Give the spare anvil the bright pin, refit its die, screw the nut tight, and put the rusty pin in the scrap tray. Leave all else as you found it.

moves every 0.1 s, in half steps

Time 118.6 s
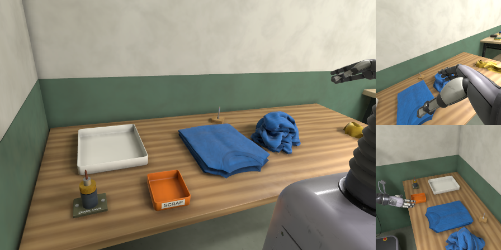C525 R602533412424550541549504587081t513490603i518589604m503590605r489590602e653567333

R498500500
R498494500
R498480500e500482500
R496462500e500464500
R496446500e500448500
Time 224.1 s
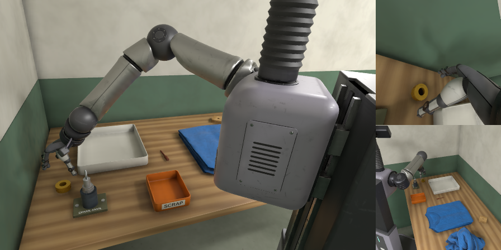C525 R410613399500600500403500526081t513490603i520589604m505589605r492534555e485519415

R500504500t500511501i500486501m500489500
R502512498i500486501m500489500
R502524498t500512500i500491500m500490500
R502534498t500508501i500498500m500496500r500500499
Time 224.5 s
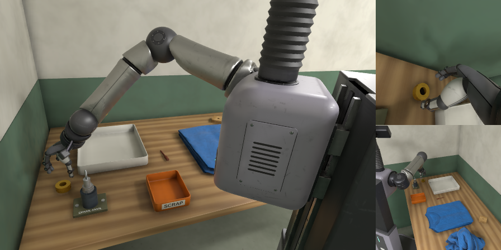C525 R410616399500600500403500526059t513503605i519574606m505576605r492534555e484521415

R502540498t500502500i500499500m500498500r499500500
R502540498t500507500i500498500m500497500r499500500
R502538498t501519498i500491500m500491499r500500498
R502536500t500499500i501500500m500499500r501500500
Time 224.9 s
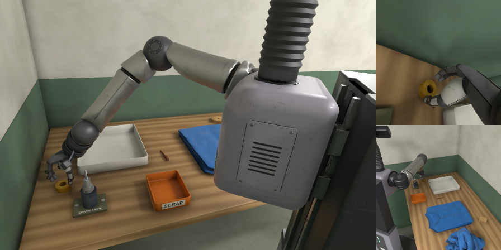C525 R410623399500600500403500526041t513515605i520569606m505570605r491534554e483526414

R500528500t500494500m500501500
R502524498
R500514498i500501500r500500501
R502508498
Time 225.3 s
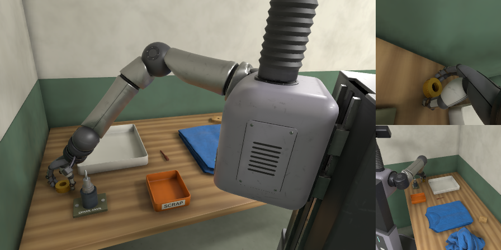C525 R410627399500600500403500526054t513506605i520573606m505572605r492534555e482530414

R500502498
hold
hold
Rt500503500i500497500m500496500
Rt500510500i500490500m500488500
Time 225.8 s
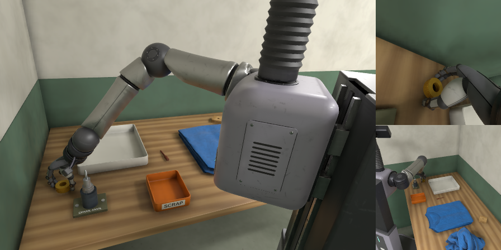C525 R410628399500600500403500526053t513506605i520572606m505572605r492534556e482530414

Rt500510500i500489500m500489500
Rt500509500i500495500m500495500
Rt500499500i500498500
Rt501512498i499493499m500493498r500500499
Rt502525493i498486497m499486496r500500497
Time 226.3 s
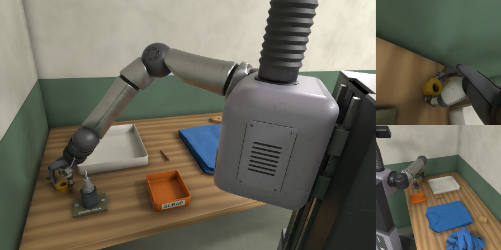C525 R410628399500600500403500526037t513514605i520562606m506563605r492534555e482530414

Rt503532489i498484495m499484494
Rt501523494i499489497m500488496
Rt500514497i499493498m500492498r500500498
Rt500512498i499494499m500494498r500500498
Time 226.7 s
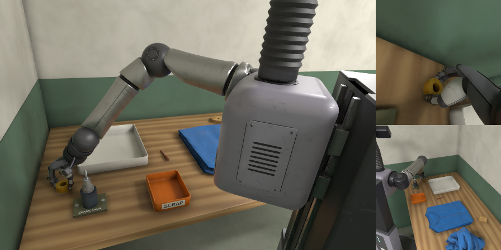C525 R410628399500600500403500526035t513515605i520561605m505562605r492534552e482530414

Rt500510498i499495499m500495498r500500498
Rt500509499i500496500m500495499r500500498
Rr500500498
Rt500511498i500495499r500500498
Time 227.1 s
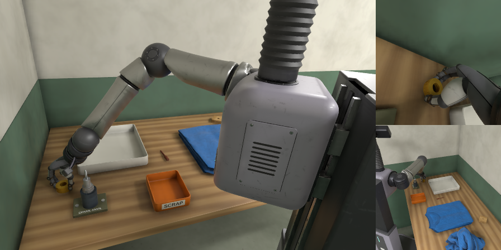C525 R410628399500600500403500526036t513514605i520562606m505562605r492534550e482530414

R502498498m500494498r500501498e495492486
Rt500514498i499493499m500492498e490484469
Re489476457
R500496498e489476453
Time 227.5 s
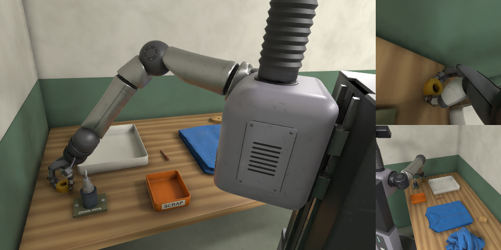C525 R410628399500600500403500526035t512514605i520561606m505562605r492535548e480528410

R502488498m500492498r499501499e493474459
R502476498e498470470
R502452496502496500500t500512498i499494499m500493498
R505430492502486500500t500511498i499495499r500501500
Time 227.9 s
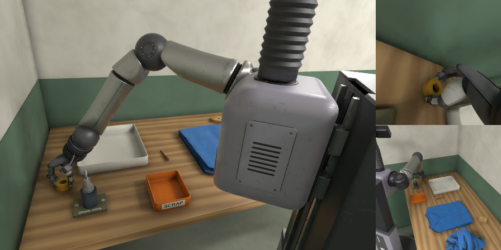C525 R410624399500600500403500525035t512514605i520561606m505562605r491536547e480523404

R513406483500468500500
R526392474500448500500t501513498
R543386461500426500500t501515497i500494498
R560390452500410500500t501516497i499493498m500492498
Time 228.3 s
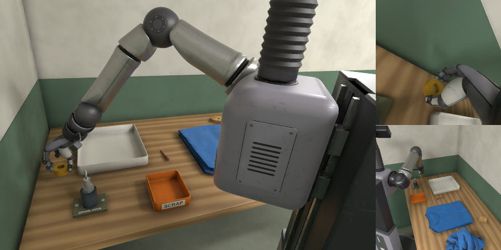C525 R414607395500600500400500497035t512514605i520561605m505562605r491536547e486507404

R580406445500402500500
R594424444500400500500t501518497i499492499m500491498
R596452451500408500500m500490497e548460531
R587478458500422498500
